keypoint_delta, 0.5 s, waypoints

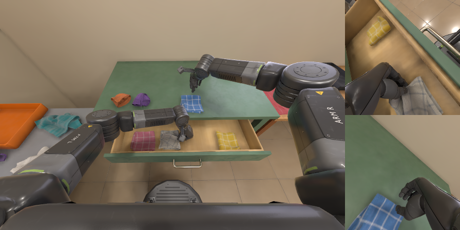R 120 479 560, 0 100 -5, -2 5 100, 22, tips 15 29 124, 21 65 125, 4 65 125, -13 66 122, -28 68 109. L 46 655 313, -43 90 0, -90 -43 -1, 0, tips 12 -38 126, 20 -51 126, 3 -53 127, -13 -47 122, -28 -49 109. Base. Head 0 52. Camera 1417, 0 80 60, 100 0 0

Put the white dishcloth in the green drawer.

R500500500500500496500500505t500500500i500500500m500500500r500500500l500500500 L513500501477490500525511500t502512499i501482499m501485498r501484499l500481500 B500500500
